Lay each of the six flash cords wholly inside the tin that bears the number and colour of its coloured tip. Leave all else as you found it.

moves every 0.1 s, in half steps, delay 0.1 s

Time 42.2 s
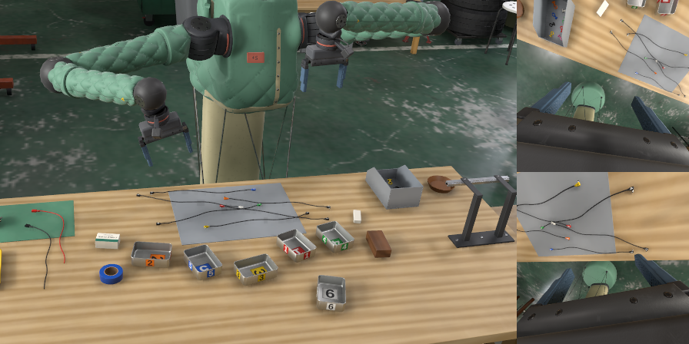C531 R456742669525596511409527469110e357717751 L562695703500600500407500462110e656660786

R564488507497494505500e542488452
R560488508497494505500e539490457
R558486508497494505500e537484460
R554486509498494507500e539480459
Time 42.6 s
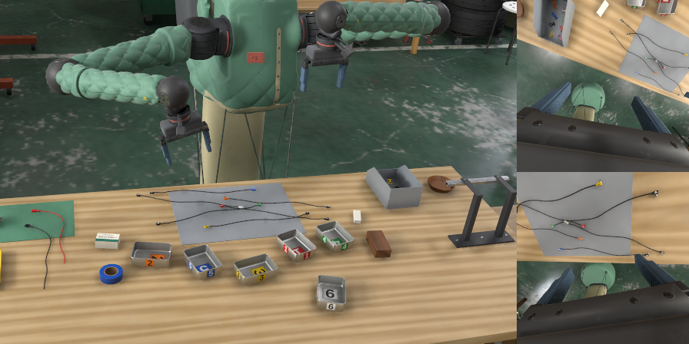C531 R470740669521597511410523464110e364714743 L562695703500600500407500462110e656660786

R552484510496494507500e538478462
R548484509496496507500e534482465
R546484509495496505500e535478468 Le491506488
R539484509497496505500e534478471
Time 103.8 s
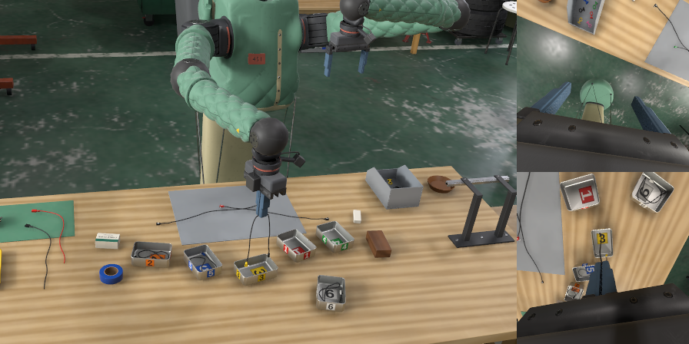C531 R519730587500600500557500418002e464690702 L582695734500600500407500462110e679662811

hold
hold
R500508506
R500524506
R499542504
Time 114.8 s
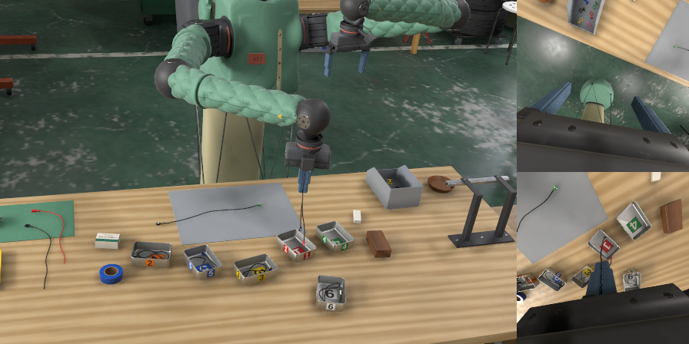C531 R546730617500600501600500506001e452691702 L582694734500600500407500462110e679662811

R501496496500432500500
R499496502500450500500
R499496504500466498500
R501496504498480499500
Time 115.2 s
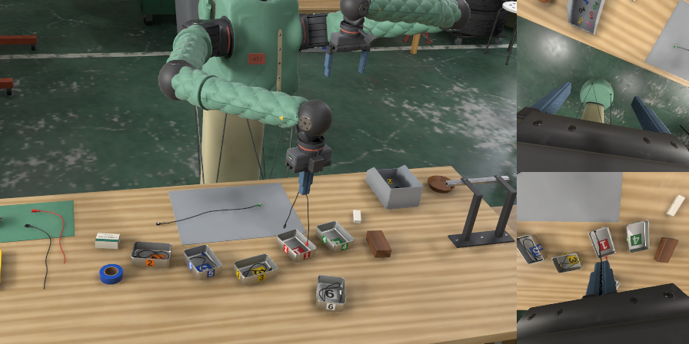C531 R547730615500600500587500550001e455692702 L582695734500600500407500462110e679662811

hold
hold
hold
hold
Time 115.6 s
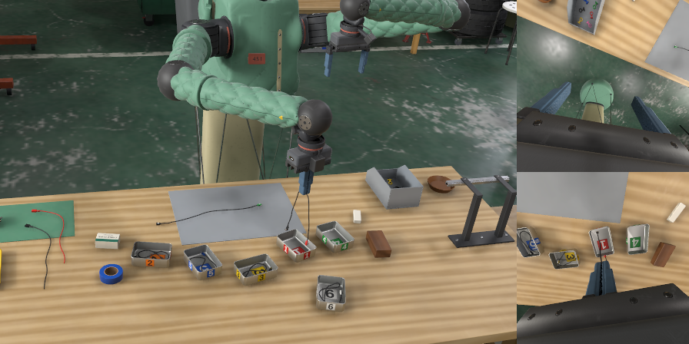C531 R547730615500600500584500555001e455692702 L582695734500600500407500462110e679662811

hold
R497496503
hold
hold
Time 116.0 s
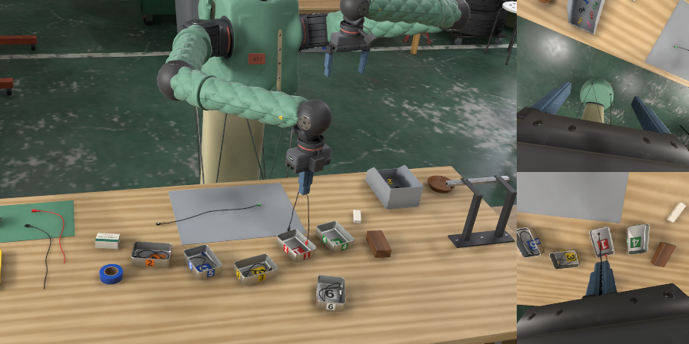C531 R547730615500600500584500555001e454692702 L582695734500600500407500462110e679662811

hold
hold
hold
R500510502
R500524502
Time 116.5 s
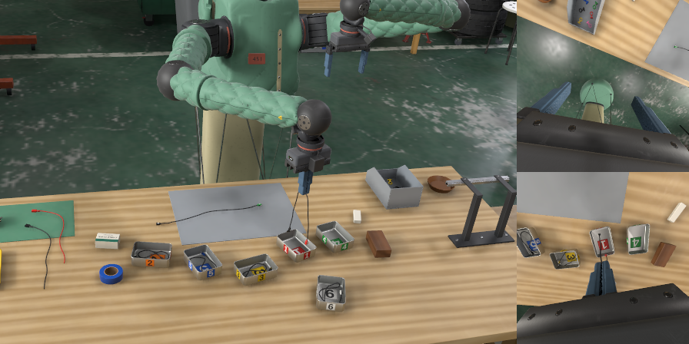C531 R547730615500600500584500555001e454692702 L582695734500600500407500462110e679662811

R501542504e523522494
R503548503500504500500
R502542501500528500500
R500526502500558500500
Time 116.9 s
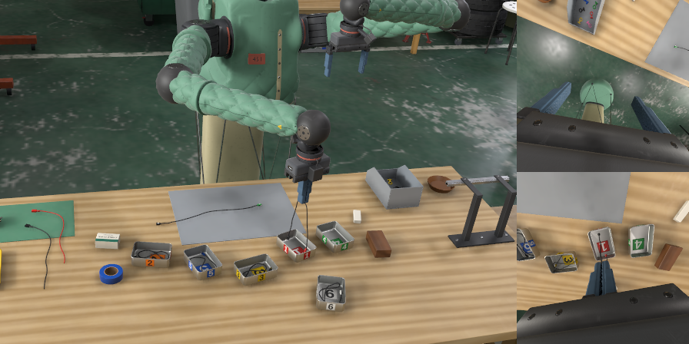C531 R547739615500600500584500554001e454695702 L582695734500600500407500462110e679662811

R501510504500584500500e524514498
R499502504500602500500e524506498
R501496504500612500500
R501498504500612500500
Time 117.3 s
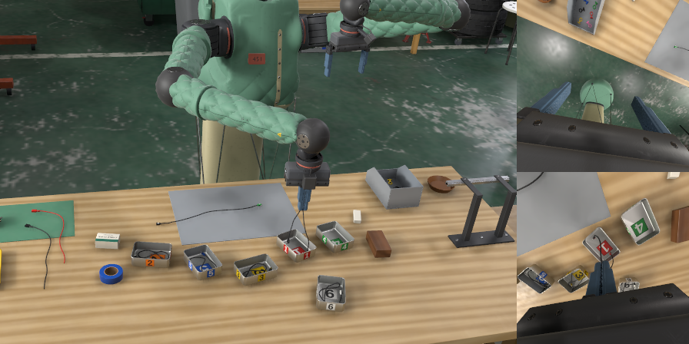C531 R547743615500600500599500490001e453697702 L582694734500600500407500462110e679662811

R500500502500612500500e528510497
R499500502500610500500
R499498502500612500500e526502498
R499500504500612500500
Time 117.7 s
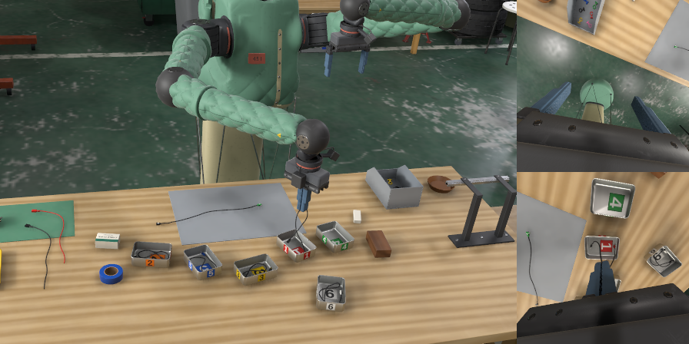C531 R547743615500600500568500427001e453698702 L582695734500600500407500462110e679662811

R501510504500612500500
R501526504500612500500e526520496
R500542502500612502500e526522498
R500550502500614500500e522530497
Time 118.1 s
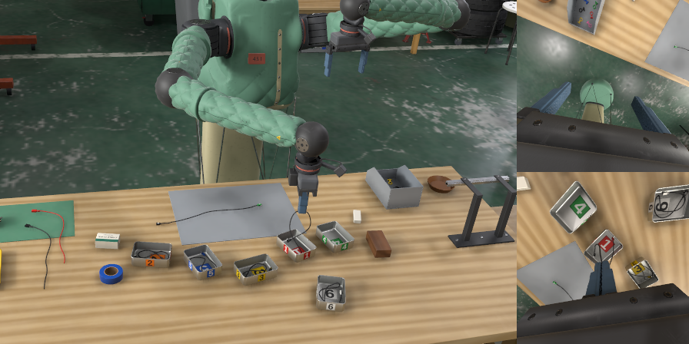C531 R547746615500600500493500400001e453698702 L582694734500600500407500462110e679662811

R501552504500612500500e522534497
R499550502500614500500e524532496
R499540502498614500500e524530496
R499532502498612500500e526526496
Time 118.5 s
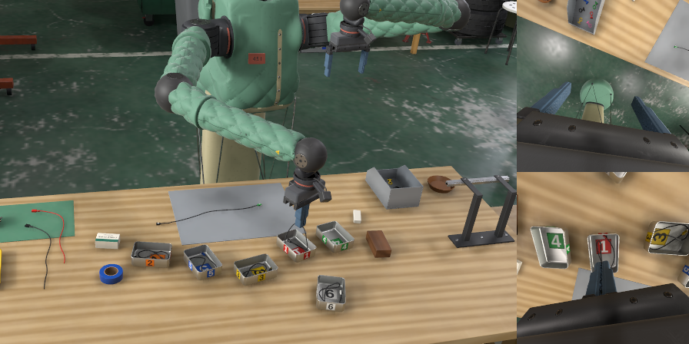C531 R547759615500600500415500447001e453704701 L582695734500600500407500462110e679662811

R501528504500612500500e526524498
R501526504500610500500e528520497
R500526502500612500500e523522501
R500526502498612500500e526524498
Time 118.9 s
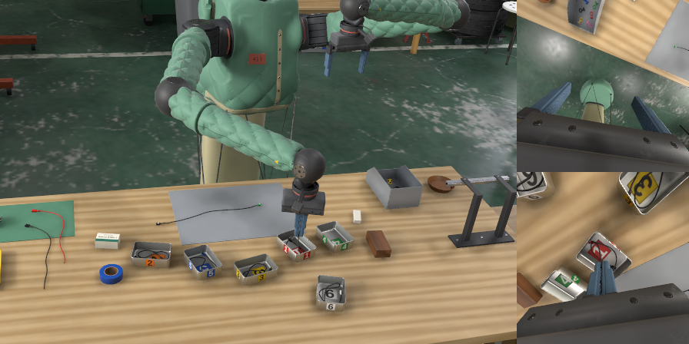C531 R547765615500600500401500516001e453705701 L582694734500600500407500462110e679662811

R500528502498614500500e523526501
R501528504500610500500e525522500
R499526504500602498500
R500522502500586498500
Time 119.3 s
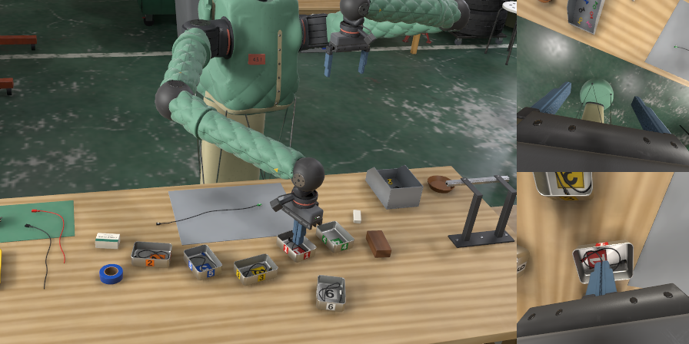C531 R547772615500600500444499583001e453708701 L582695734500600500407500462110e679662811

R499518502500532500500
R500506502500472500500
R501500504500426500500e528508497
R499498504500400500500
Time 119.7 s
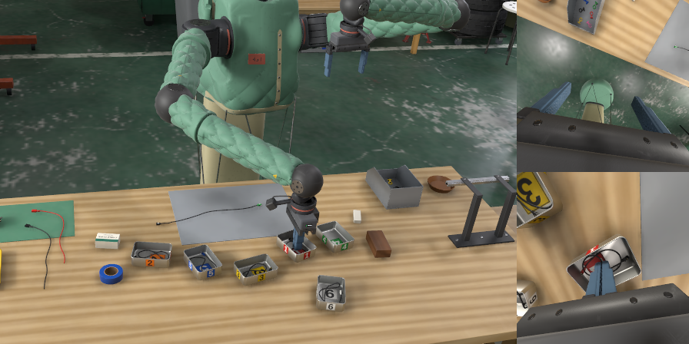C531 R547776615500600500462500592001e453711701 L582695734500600500407500462110e679662811

R500496502498386500500
R499496502500386500500e523512501
R501496504500390500500
R500496502500400500500
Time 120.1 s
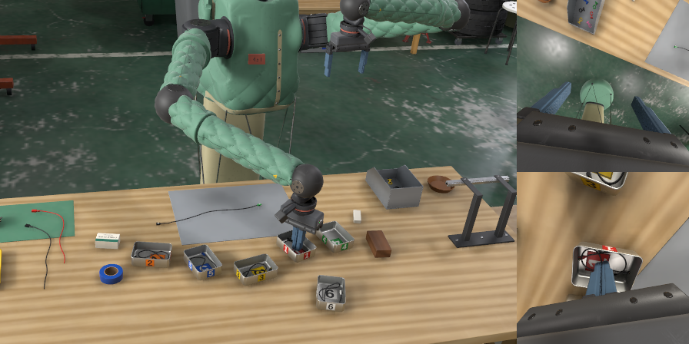C531 R547776615500600500411500545001e453711701 L582694734500600500407500462110e679662811

R500500502500426500500
R500496502500458500513e526506498 Le496510491
R500494502500484500500
hold
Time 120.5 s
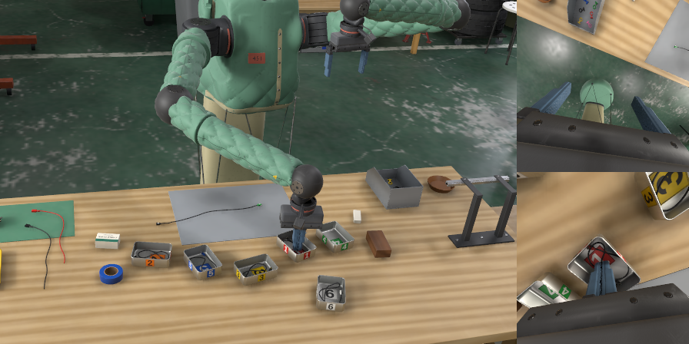C531 R547776615500600500400500491007e453711701 L582695734500600500407500462110e679662811

R499496504
R499494504
R499480502
R497460503
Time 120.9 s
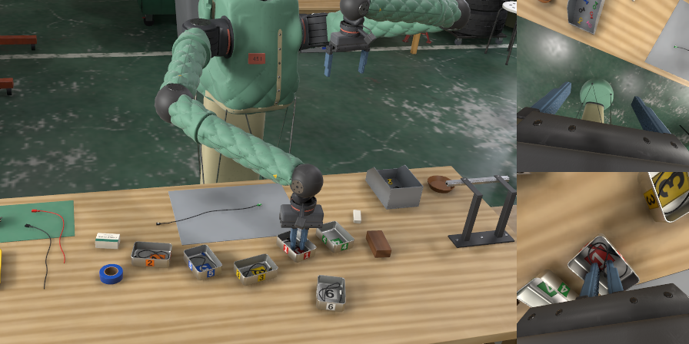C531 R547776615500600500400500491014e453711701 L582695734500600500407500462110e679662811

R478436510
R451420518
R416430527e430476509
R399456533e417486513 L497496503
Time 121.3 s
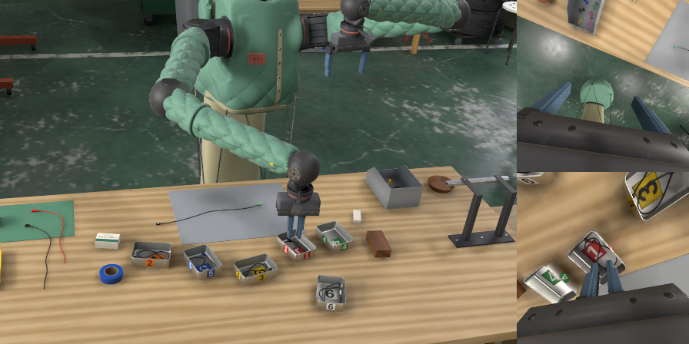C531 R542765616500600500400500491014e446706702 L582695734500600500407500462110e679662811

R425480523e449496509
R472494511e492508502
hold
R504498501 L507500502
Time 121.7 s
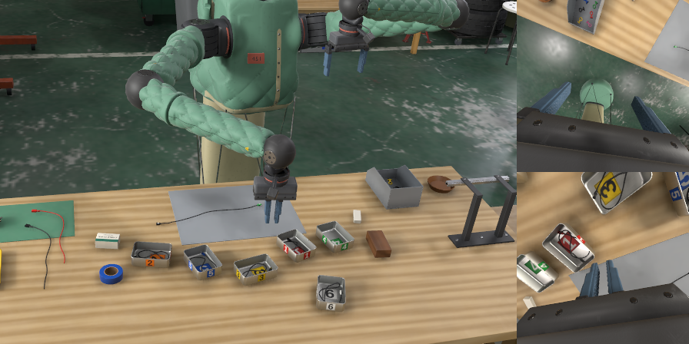C531 R528759621500600500400500491014e432703704 L582694734500600500408500462110e679662811

R497496505500498500500 L501498504
R487496514500484500500 L499496504
R473498523500466500500
R450502539500438500500 L499496504
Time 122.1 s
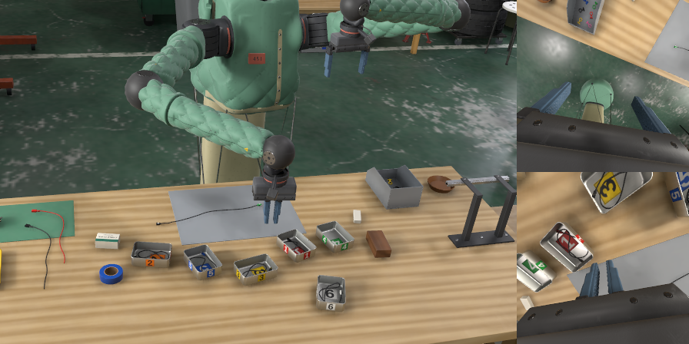C531 R526759622500600500401500483014e428703705 L582695734500600500407500462110e679662811

R429506555500412500500e431512519
R417506564500398500500e415506530
R414506567500390500500e412510534
R410506570500386500500e411514539
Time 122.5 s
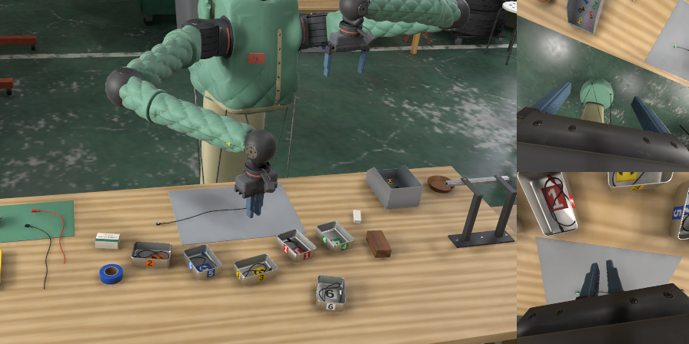C531 R511761633500600499432500427014e407705713 L582695734500600500408500462110e679662811

R412506569502388501500e416514542
R414508567502392501500e422516542 L503498503
R419506563502396501500e428514543
R433504554500414500500e443508537
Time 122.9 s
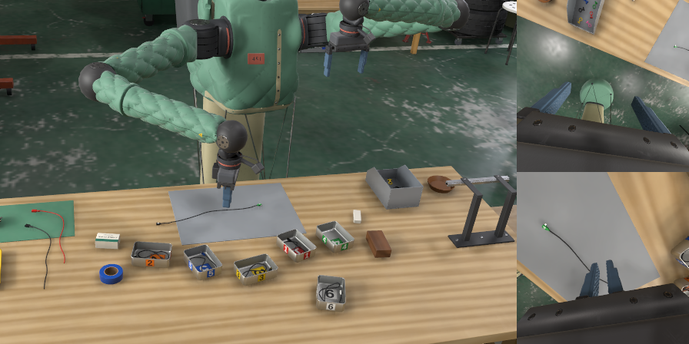C531 R495763646500600500497500400014e392706720 L582694734500600500407500462110e679662811

R454504538500438500500
R476498520500468502500
R494496508
hold
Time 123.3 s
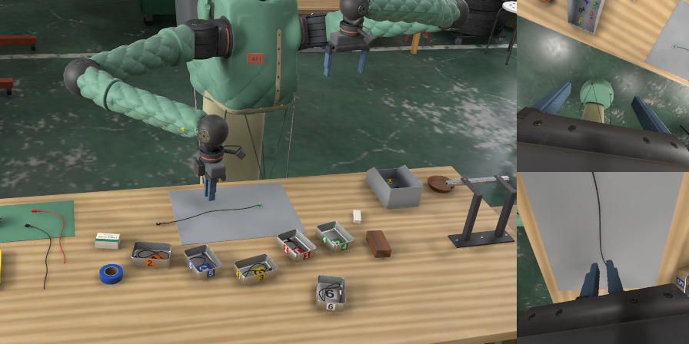C531 R484764654500600500543500410014e381707728 L582694734500600500407500462110e679662811

hold
R501496504500500500500
hold
R500510502
